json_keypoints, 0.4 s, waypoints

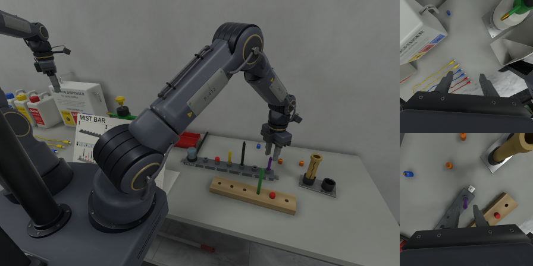R 481 -515 118, 1 -1 -100, -75 -66 0, 32. L 439 442 337, 0 0 -100, -64 -77 1, 63. Base. Camera -203 -443 613, 81 27 -52, 30 -95 -3
{"right": {"points": [480.4, -513.9, 237.6, 500.4, -498.0, 117.6, 461.6, -532.0, 117.7]}, "left": {"points": [439.1, 442.2, 457.1, 412.1, 409.8, 337.3, 465.4, 473.4, 336.8]}, "base": [0.0, 0.0, 0.000]}

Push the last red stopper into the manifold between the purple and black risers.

{"right": {"points": [401.3, -523.7, 249.6, 427.6, -509.4, 129.5, 374.8, -539.2, 129.7]}, "left": {"points": [439.7, 442.3, 456.7, 412.7, 409.9, 336.9, 465.9, 473.5, 336.4]}, "base": [-0.5, -0.2, 0.000]}
